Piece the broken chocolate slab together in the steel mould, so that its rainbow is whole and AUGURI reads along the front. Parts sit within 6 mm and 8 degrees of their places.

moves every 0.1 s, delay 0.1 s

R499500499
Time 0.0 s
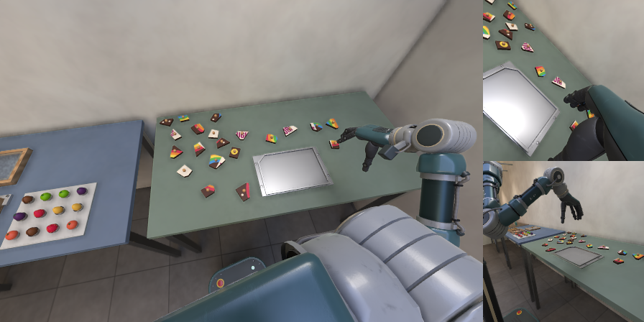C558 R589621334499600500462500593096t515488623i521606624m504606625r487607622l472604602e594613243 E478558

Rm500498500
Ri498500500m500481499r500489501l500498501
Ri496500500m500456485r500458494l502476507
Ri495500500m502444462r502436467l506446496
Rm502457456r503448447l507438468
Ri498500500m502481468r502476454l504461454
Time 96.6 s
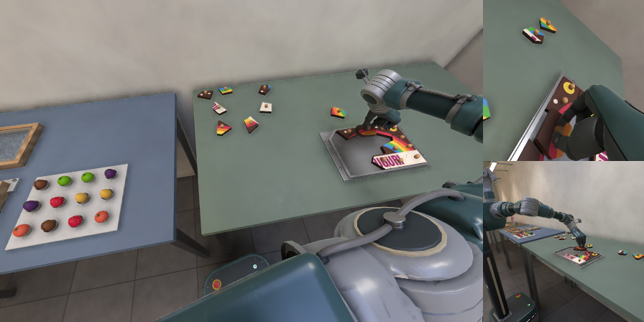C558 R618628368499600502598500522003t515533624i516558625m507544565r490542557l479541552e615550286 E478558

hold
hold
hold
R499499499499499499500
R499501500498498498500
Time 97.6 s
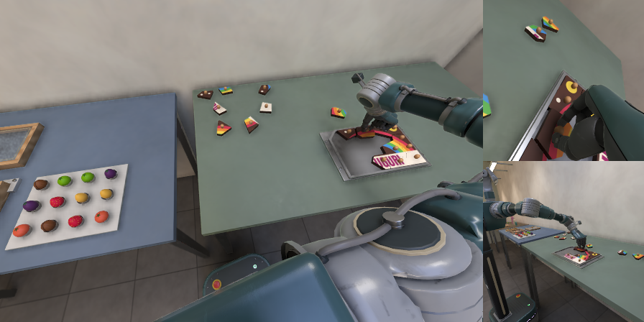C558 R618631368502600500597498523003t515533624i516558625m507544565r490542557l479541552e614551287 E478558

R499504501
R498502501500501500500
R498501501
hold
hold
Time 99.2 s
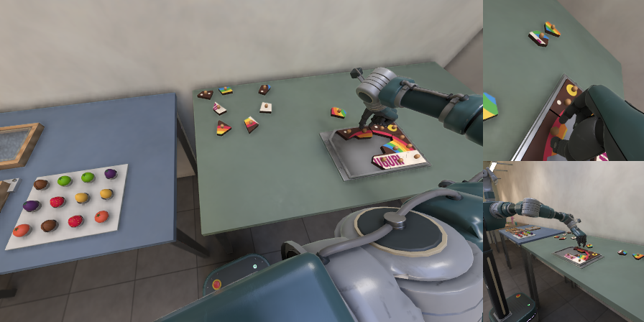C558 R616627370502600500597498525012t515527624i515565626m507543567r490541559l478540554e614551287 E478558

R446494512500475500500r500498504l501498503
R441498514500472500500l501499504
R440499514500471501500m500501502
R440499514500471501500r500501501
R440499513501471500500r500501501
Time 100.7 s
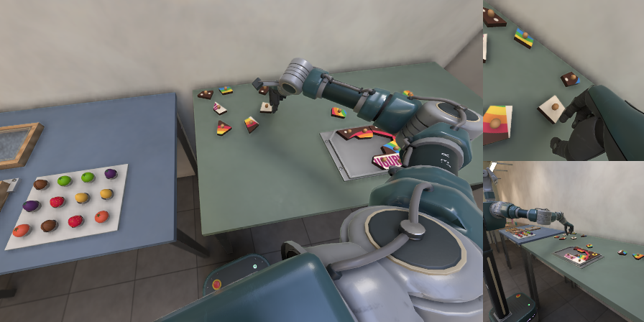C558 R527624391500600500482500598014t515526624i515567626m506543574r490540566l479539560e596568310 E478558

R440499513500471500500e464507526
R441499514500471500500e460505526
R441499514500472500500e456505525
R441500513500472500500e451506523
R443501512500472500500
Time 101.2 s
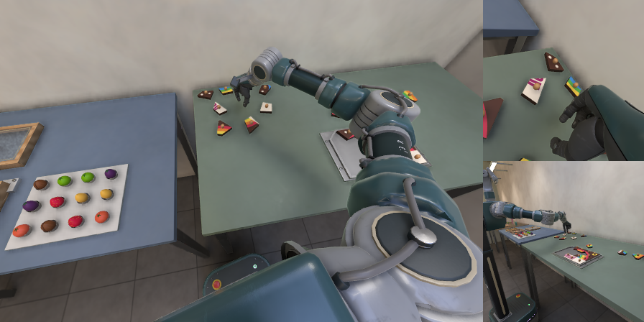C558 R497624398500600499437500578014t515526624i515567626m506543574r490540566l479539560e576572323 E478558

R450504511501476500500
R459508508501480500500
R473510505500487500500
R485511502500492500500
R495508500
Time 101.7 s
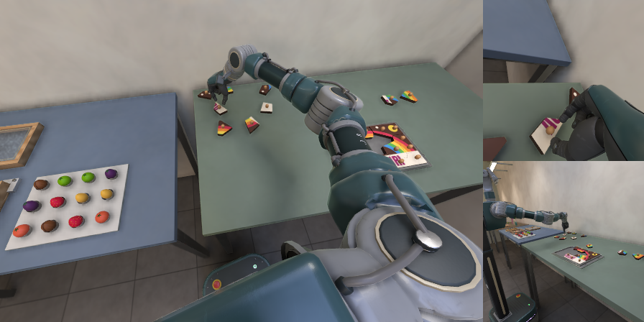C558 R476628403500600499415501552014t515526624i515567626m506543574r490540566l479539560e553575330 E478558

hold
hold
hold
R499504498501500500500
R499509497t500503500i500496500
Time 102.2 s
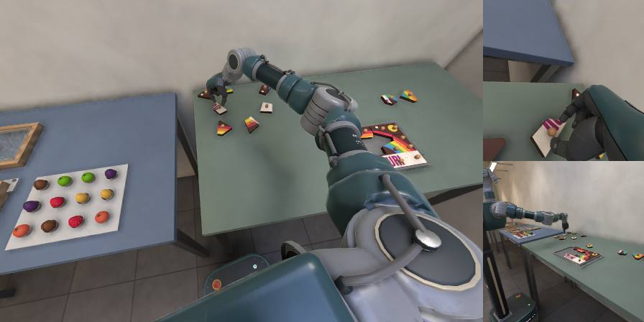C558 R475630403500600499414500550014t515526624i515567626m506543574r490540566l479539560e550576330 E478558

R499511497t500505500i500493500
R499509498
R499506499t500504500i501493499
R500504499t500504500i501494500
Rt500504500
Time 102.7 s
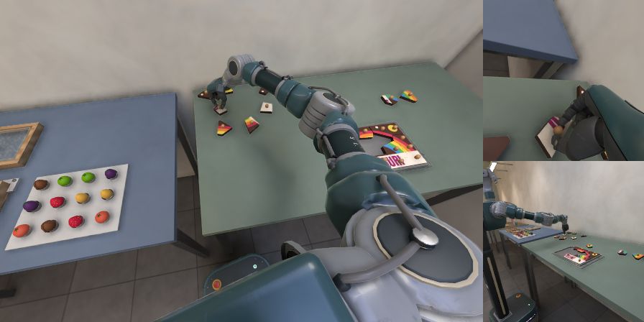C558 R475635403500600500414500550005t515531624i516559626m506544574r490540566l479539560e550578330 E478558

R500500498t500501499i500498499
Rt501505498i501494497m500500498r500500498l500501498
Rt501506498i501493497m500500497r500500497l500500497
Rt501508498i501493498
Rm500500497r500500497l501500497
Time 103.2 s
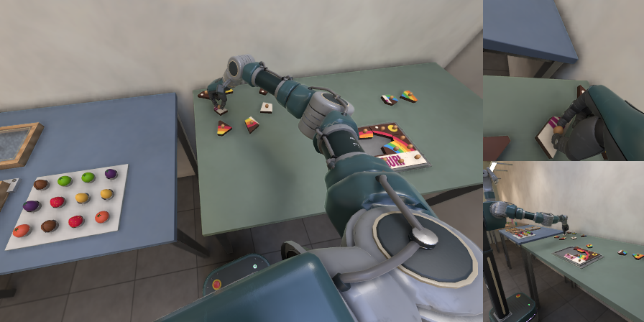C558 R475635403500600500414500550003t515532624i516557625m506544572r490540564l479539557e550578330 E478558

Rm500500497r500500497
R501494498m500500497l501501498
R502484497500501500500m500500497r500500497l500501498
R511474492500506500500
R525467484500513501500m500500497r500501498l500501498e543485495
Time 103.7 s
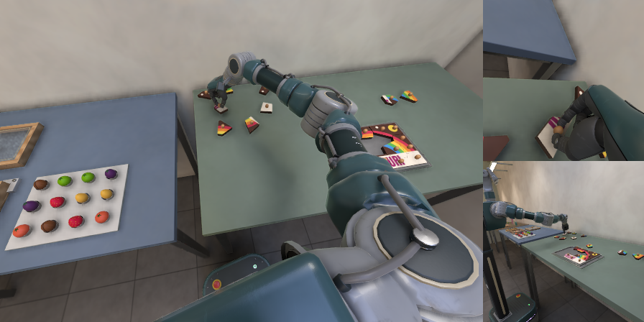C558 R476631402500600500414500551003t515533624i516557625m506544568r490540560l479540554e551577330 E478558

R542472476500519500500
R552483470500524500500
R556495467500527500500m500500499r500501499
R556499466500528500500
R556499466499528500500
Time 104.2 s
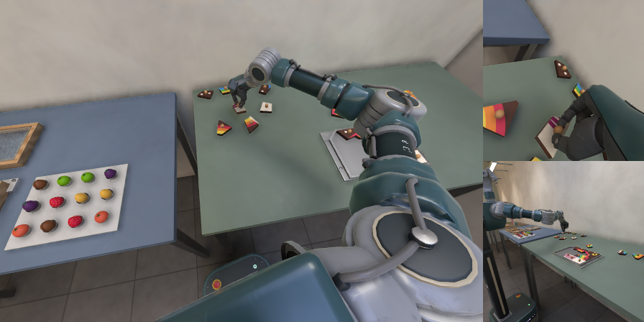C558 R499622390500600501439499580003t515533624i516557625m506544565r490541558l479541553e578571322 E478558

R556499467499528500500
R557500467500528500500
R557500467500528500500
R557500467499528500500
R557500467499528500500
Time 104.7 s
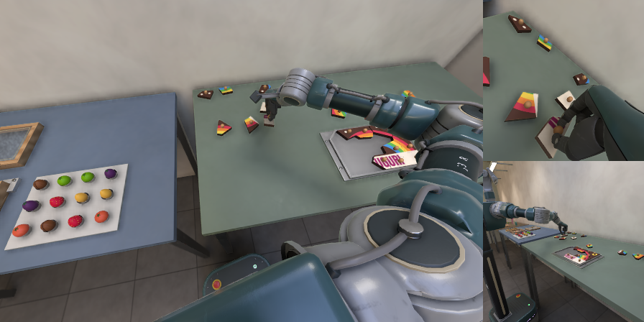C558 R529622375499600501484499599003t515533624i516557625m507544565r490542558l479541553e601565306 E478558

R557500467499528500500
R557500467499528500500
R558500467499528500500
R558500467499528500500
R557500467500527500500
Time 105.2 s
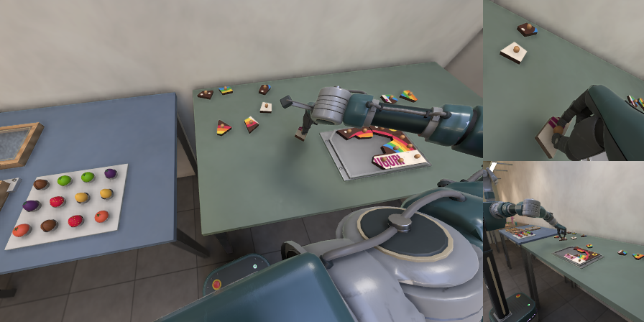C558 R558622359499600501532500595003t515533624i516557625m507544565r490542558l479541553e614552288 E478558

R557500467500527500500
R557500467500528500500e509474465
R557499468499528500500
R557499468499528500500
R557500468499527499500
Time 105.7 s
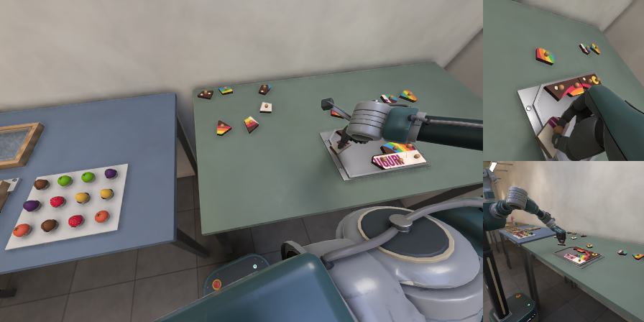C558 R588622343499600501573500569003t515533624i516557625m507544565r490542558l479541552e619538271 E478558

R552502470500525499500
R543507475500521500500
R531513482500515500500
R517517490499509500500
R506514496
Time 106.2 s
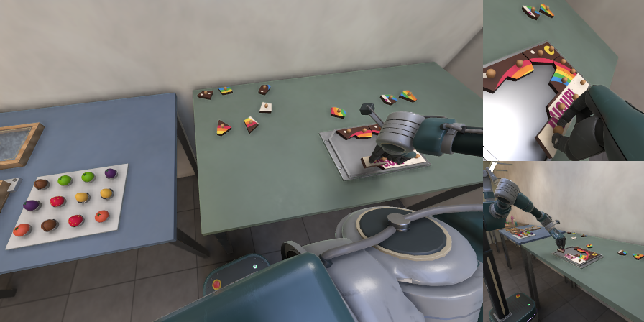C558 R610626331500600501592500538003t515533624i516557625m507544565r490542558l479541553e619529261 E478558

hold
hold
hold
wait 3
R499500500
R499500501
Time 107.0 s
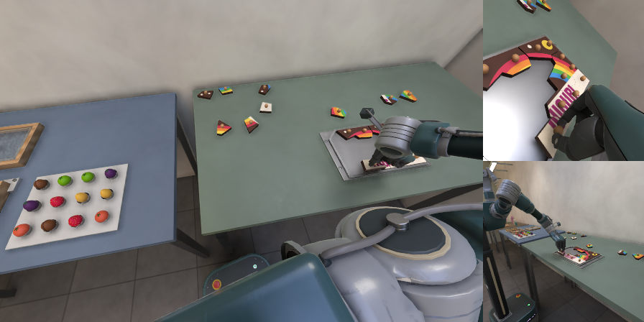C558 R611629331500600500593500537003t515533624i516557625m507544565r490542558l479541552e619530262 E478558

hold
hold
hold
R499500499501500499500
R500500499501500498500
R500502499501500498500
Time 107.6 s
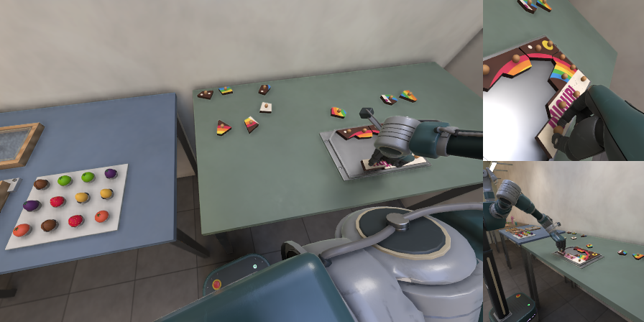C558 R611629331500600501593500537003t515533624i516557625m507544565r490542558l479541552e619531263 E478558

R500503500
R499505500
R499505500
R499505499
R501505498
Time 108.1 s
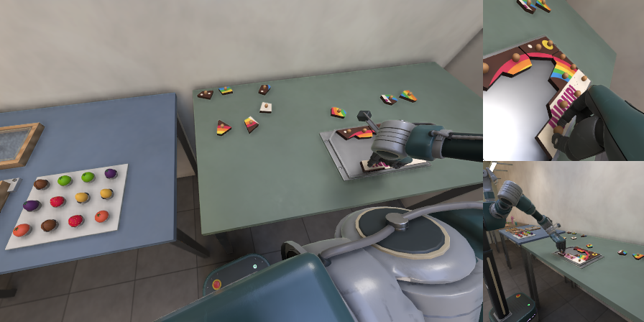C558 R611631331502600501593498537003t515533624i516557625m507544565r490542558l479541552e619532264 E478558

R502504498
R502502498500499500500
R501500498
hold
hold
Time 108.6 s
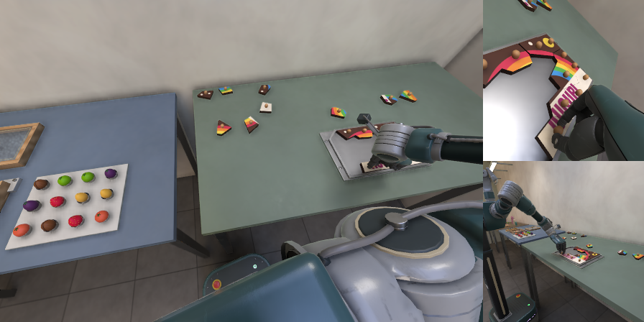C558 R612633331501600501593498538003t515533624i516557625m507544565r490542558l479541552e619532264 E478558

hold
R500499500t500503499i500496499
Rt501500500i500499500
R499498500t500499500i500501500
R499497499t500499500i500502500
R499494499t500498500i500503500
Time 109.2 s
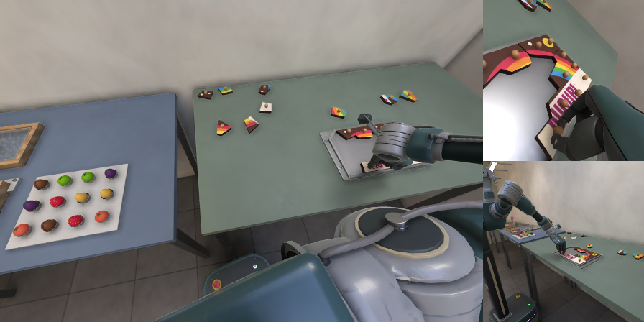C558 R612632331501600501593498538005t515531624i516558626m507544565r490542558l479541552e619531264 E478558

R499490500t500497500i500503500
R495485502500498500500t500494500i499508500m500499503r500500502l500499502
R490483507500495500500t500496500m500498504r500500504
R478485518500488500500t500498500m500500507r500499503l500499505
R466490530500481500500m500500505l500499504
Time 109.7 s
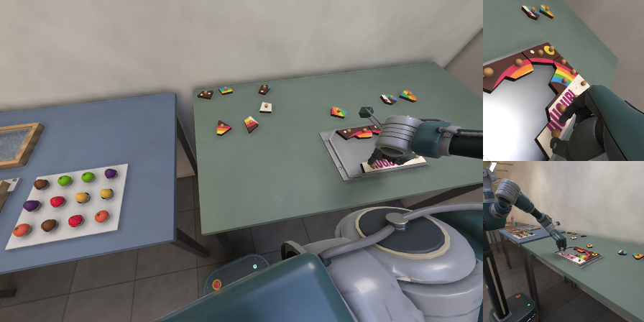C558 R610626333501600502591498542013t515526624i515566626m507543568r490541560l479540554e619530262 E478558

R456495538500475500500m500501504r500500502l500499504
R452498541500473500500r500500502l500500502
R451500542500473500500m500500502l501500502
R452500542500473500500r500500502
R452499542500472500500
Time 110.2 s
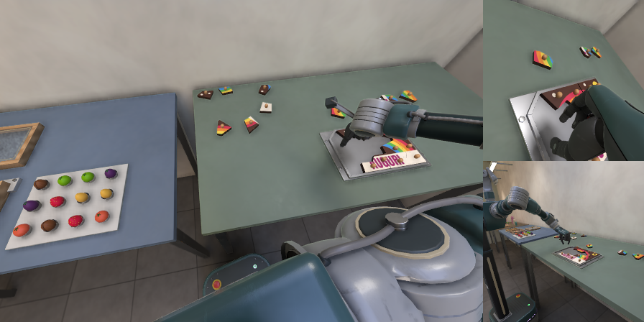C558 R587625352500600501564499576014t515526624i515568626m507543573r490541563l479539559e619538273 E478558

R452499541500472500500r499500502
R452499541500473500500
R452499541501473500500
R452499542501473500500r500499501
R452499541500473500500
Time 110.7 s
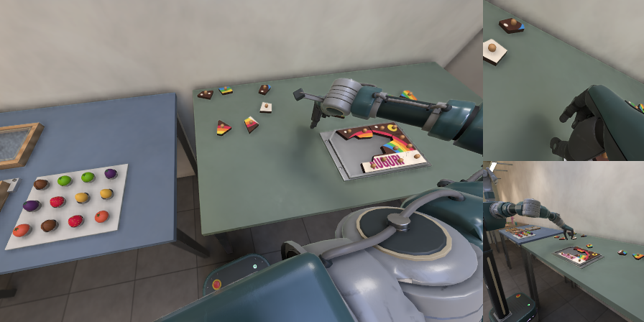C558 R566625371500600501526499597014t515526624i515568626m507543574r490541565l479539560e614552288 E478558

R452499541500472500500e476523535
R452499541500472500500
R453498541500473500500
R454500539500474500500
R460504534501477500500
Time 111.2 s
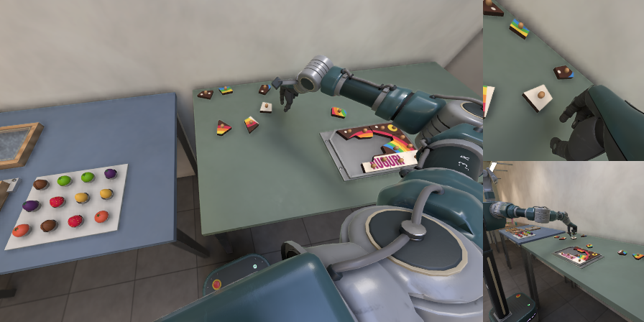C558 R539625395500600499474501597014t515526624i515568626m507543574r490540566l479539560e601564306 E478558

R467508527501481500500
R479511518501487500500
R488511510501492500500
R495507503
R498502499500499500500
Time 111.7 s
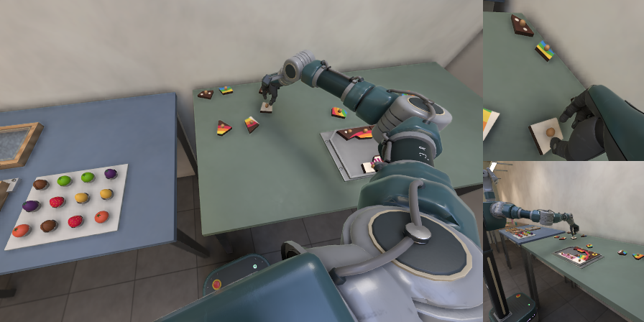C558 R527629406500600500450500587014t515526624i515568626m507543574r490540566l479539560e587571317 E478558

R500500498
hold
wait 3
R500499497
hold
hold
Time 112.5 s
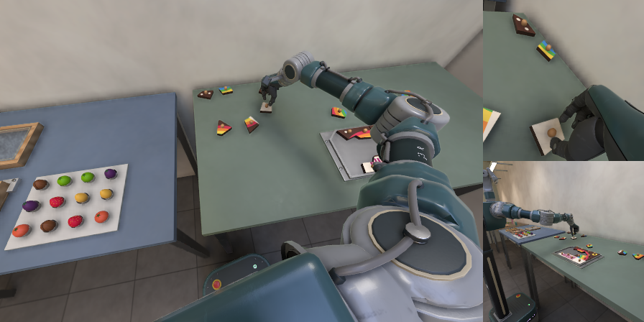C558 R527630405500600499450500587014t515526624i515568626m507543574r490540566l479539560e586571317 E478558

hold
R499504498
R498509497t500502500i500496499
R498511497t500504500i501493500
R499509499t500504500
R500505499t500504500i501495500
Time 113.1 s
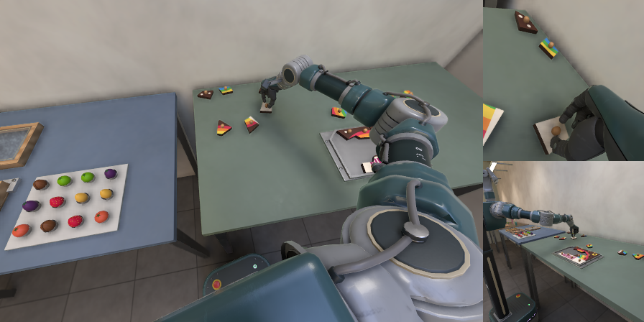C558 R526633405500600499450500587011t515528624i515565625m507543574r490540566l479539560e586572317 E478558

R500503499t500504500i500494500
hold
R499500498t500504500
Rt500502499i501496498
Rt500506498i501492497m500500498r500501498l500500498
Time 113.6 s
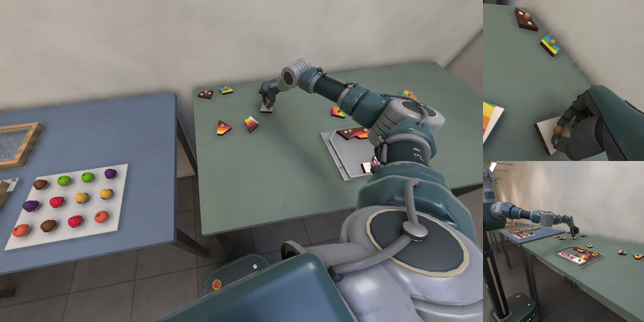C558 R526635405500600499450500587004t515532625i516558626m507543574r490540566l479539560e586573317 E478558

Rm500500497r500500497
Rt501508498i501493498l501500497
Rm500500497r500500497
R500493498m500500497r500500497l501501497
R502484496500501500500m500500497
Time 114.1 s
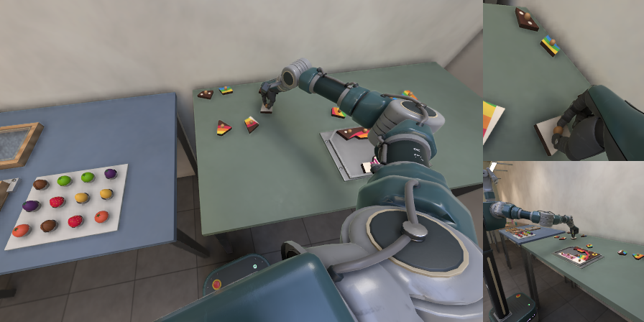C558 R526635405500600499450500587003t515532624i516557625m507543571r490540563l479539557e586573317 E478558

R509474488500506500500m500500497r500500497l500500498
R521468476500512500500m500500497l500500498
R533471463501518500500
R541483455501522500500m500501498r500501498l500501498
R545495450500524500500
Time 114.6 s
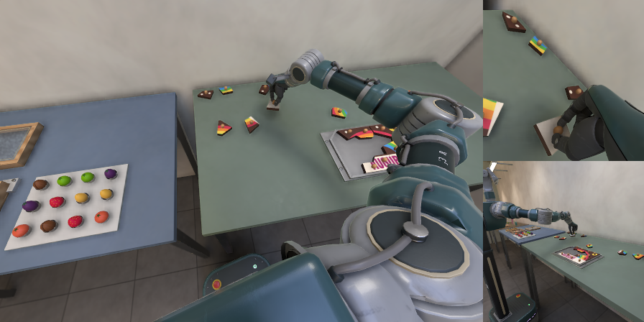C558 R534623397500600500464500593003t515533624i516557626m507543566r490540559l479540554e597567310 E478558

R546500449499525501500
R546500449499526501500m500500499r500502499l500501499
R545500449499526500500
R545501449499525500500
R546501449499525500500
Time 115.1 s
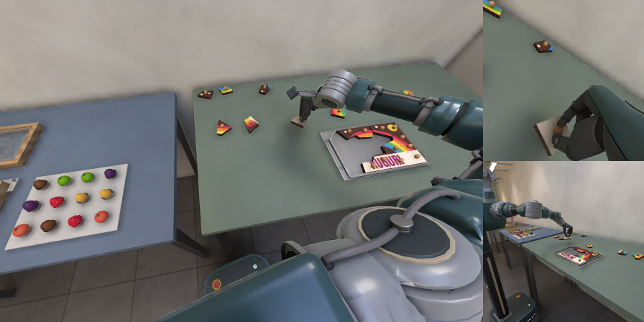C558 R557622372499600501506499600003t515533624i516557626m507544565r490542557l478541552e613553289 E478558

R547500450499525500500e512469461
R547500450499526499500
R546500450500526500500
R545501449500525500500
R541503454499523500500
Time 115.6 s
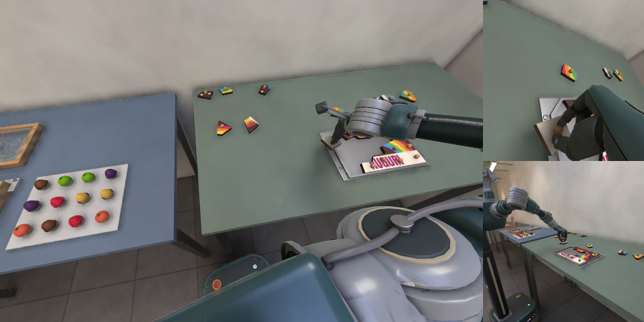C558 R581623348499600501549500587003t515533624i516557626m507544565r490542557l478541552e619537269 E478558

R535507461499520500500
R525513473499514500500
R514516485500508500500
R505514494
R500508498
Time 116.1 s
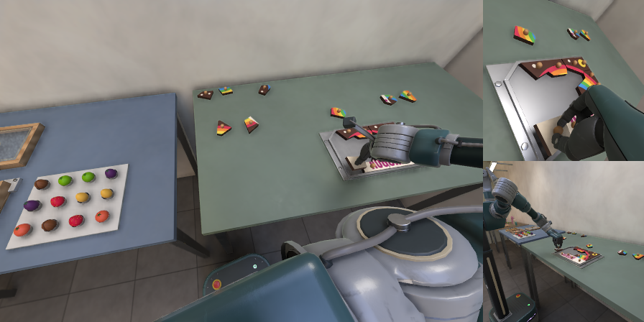C558 R597627331499600501572500569003t515533624i516557626m507544565r490542557l478541552e619529260 E478558

R499502500499500499500
hold
hold
R499499499
hold
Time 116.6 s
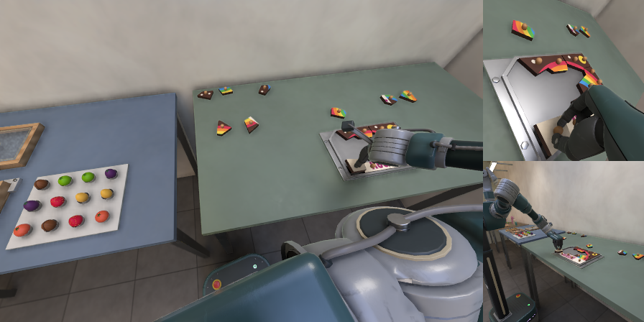C558 R598629331500600500573500569003t515533624i516557626m507544565r490542557l478541552e620530261 E478558

hold
R499500500501501499500
R499502500
R499504500501500499500
R499505500
R499505499
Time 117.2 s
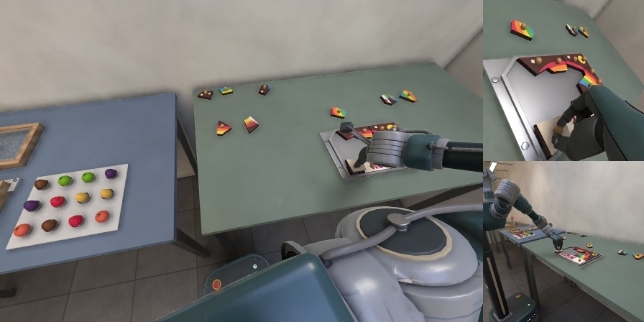C558 R598630331501600501573499568003t515533624i516557626m507544565r490542557l478541552e620530261 E478558

R499505499
R499504498
R498503497
R498502496
hold
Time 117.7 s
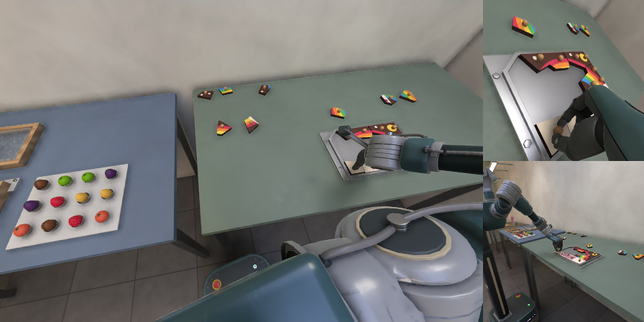C558 R598633330501600501573499568003t515533624i516557626m507544565r490542557l478541552e620531263 E478558

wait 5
R499500500
hold
hold
hold
R499499500t501504499i501496499
Rt499500500i500499500
R499498500t500499500i500501500
R499497499t500498500i500502500
R499494499t500498500
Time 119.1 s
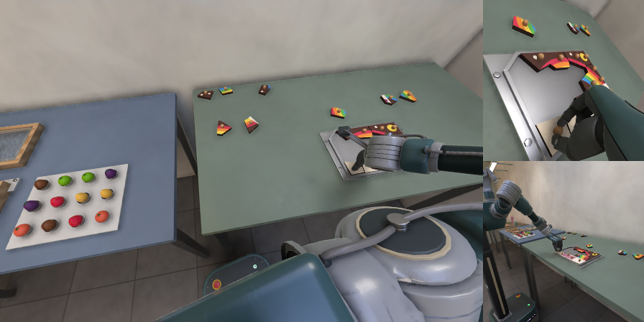C558 R597633330501600501573499568005t515531624i516558626m507544565r490542557l478541552e620531263 E478558

R499490499t500497500i499503500
R496486502500497500500t500495500i499508500m500499503r500499502l500499501
R490483505500493500500t500497500m500498504r500500504l500500503
R477485513500485500500m499499507r500499504l500499503
R464490520500476500500r500497504
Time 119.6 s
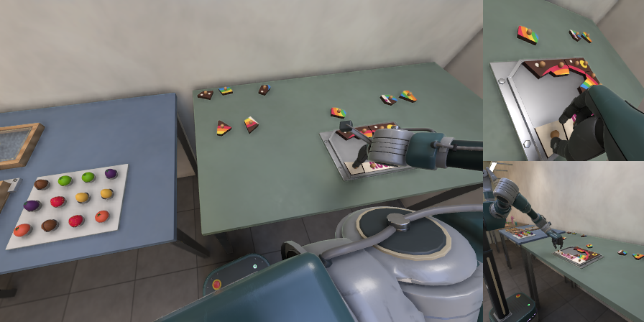C558 R595626332501600501569499573013t515527624i515566626m507543568r490542560l478541554e619529260 E478558

R455495526500470500500m500501504r500498504l501498504
R452498529500467500500m500500502
R450500529500466500500m500500502r500500502
R450500529500466500500m500500502r500500502l500500502
R450499529500466500500
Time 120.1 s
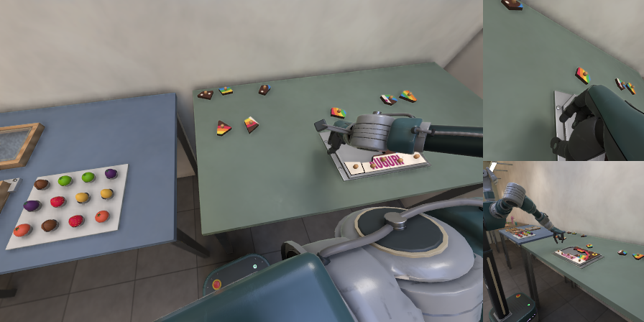C558 R572625345500600501521499598014t515527624i515568626m506543573r490540564l479539558e619534268 E478558

R451499529500466500500m500501501
R451499528500465500500
R451499528500465500500
R450499528500466500500
R451500529501466500500
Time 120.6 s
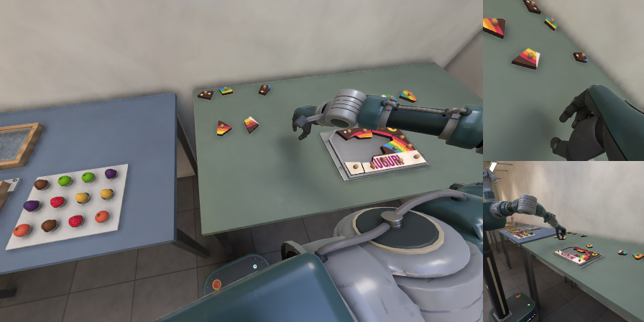C558 R547625360500600500462500593014t515527624i515568626m506544574r490540566l478539559e616547283 E478558

R451500529501466500500
R451499528500466500500e471533541
R451499527500466500500
R452500527501466500500
R458505523501470500500
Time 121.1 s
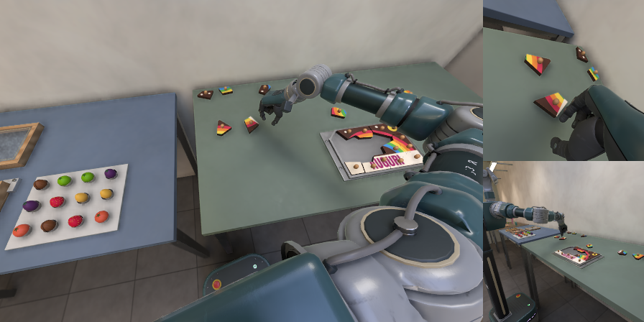C558 R522625374499600499417500556014t515527624i515568626m506544574r490540566l479539559e603564303 E478558

R466508518501476500500
R478510511501484500500
R487510506501490500500
R494507502
hold
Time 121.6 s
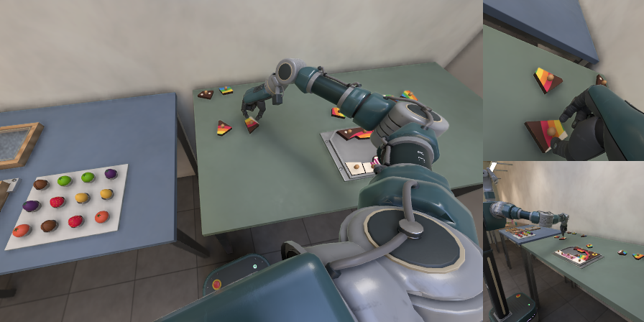C558 R510629381499600499404500526014t515527624i515568626m506544574r490540566l479539559e587574315 E478558

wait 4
R500499498
hold
hold
hold
R499504498
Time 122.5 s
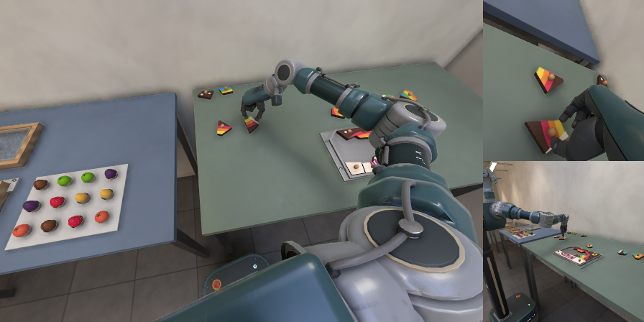C558 R509630381499600500404500527014t515527624i515568626m506544574r490540566l479539559e587574316 E478558

R499509497499500499500t500502500i500495499
R499511497t500505500i500493499
R500509498i500494500
R500507499t500504500i500496500
Rt500504500i500496500
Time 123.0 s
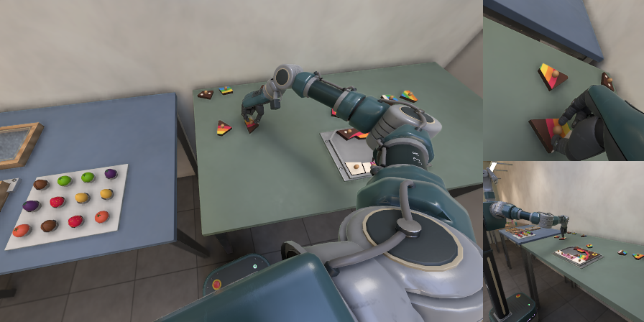C558 R510634381500600499404501527007t515531624i515562625m506544574r490540566l479539559e586576316 E478558

R499501499t500504500i501495500
Rt500504500
Rt500502499i500497499
Rt501507498i501494498m500500497r500501498l500500498
Ri501494497r500500497l501500497
R499499498t501508498i501493498m500500497
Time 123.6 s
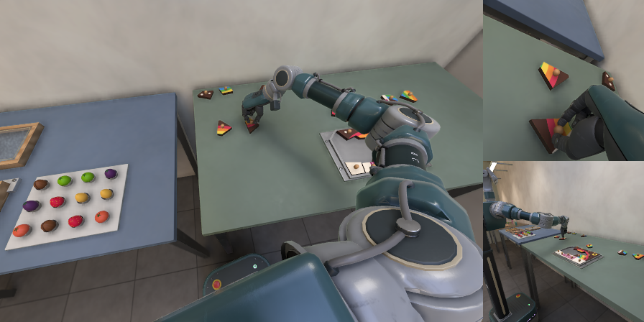C558 R510635381500600499404501527003t515533624i516558626m506544574r490540565l478539559e586576316 E478558

Ri501493498m500500497r500500497l501501497
R500494498m500500497r500500497
R503485497500502500500m500500497l500500498
R511475494501508500500m500500497r500500497l500500498
R524469487501518500500
